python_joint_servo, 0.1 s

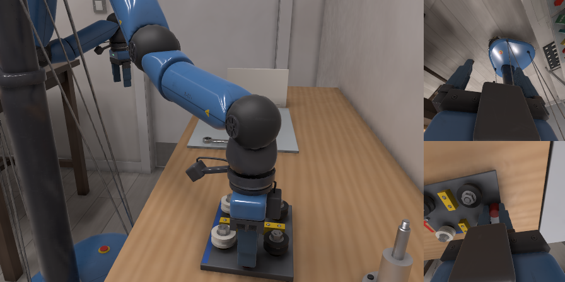R joints 93 38 49 0 -86 -46, 54 -780 35, 0 0 -100, -72 -69 0, 22. L joints 10 -24 134 0 -111 -10, 276 250 87, 0 0 -100, 0 -100 0, 94. Torso joints 777. Base. Camera -268 -1132 427, 54 75 -38, 81 -58 0
right.servo_j([1.618, 0.656, 0.850, 0.003, -1.507, -0.809])
right.gripper.move(0.022)
left.servo_j([0.173, -0.411, 2.341, 0.000, -1.930, -0.173])
left.gripper.move(0.094)
torso.move(0.777)
base.move(0.000, 0.000, 0.000)

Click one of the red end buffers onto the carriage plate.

right.servo_j([1.617, 0.672, 0.795, 0.002, -1.469, -0.808])
right.gripper.move(0.000)
left.servo_j([0.162, -0.412, 2.344, -0.002, -1.932, -0.162])
